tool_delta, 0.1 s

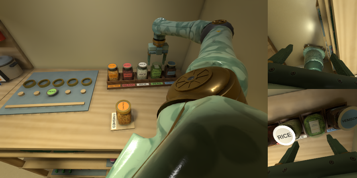R 142 408 652, 2 100 -1, 100 -2 6, 82. L -527 395 58, 3 100 -2, 51 0 86, 110. Base. Head -59 45. Camera 581, 0 70 71, 100 0 0

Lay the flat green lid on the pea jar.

R487448500501500500500 L500500500 B500500500
